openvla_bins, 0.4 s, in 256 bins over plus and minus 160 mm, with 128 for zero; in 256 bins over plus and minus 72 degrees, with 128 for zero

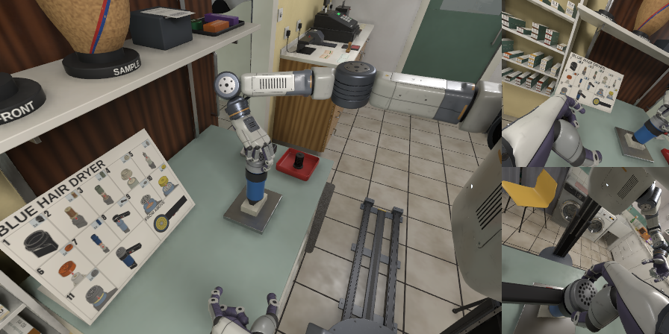R 17 -20 768, -2 77 64, 68 48 -55, 57, tips 15 11 124, 25 83 125, 6 84 125, -10 40 63, -21 39 57. L -11 221 446, 8 -17 98, 99 9 -6, 52, tips 15 -1 124, 15 -92 125, 6 -43 75, -10 -40 66, -22 -39 59. Base. Camera 688, 3 -77 -64

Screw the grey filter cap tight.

128 128 129 127 171 164 113 126 107 139 129 139 132 129 139 133 128 128 126 128 128 127 128 128 128 128 128 128 139 128 128 128 128 128 128 128 128 128 128 128 128 128 128 128 128 128 128
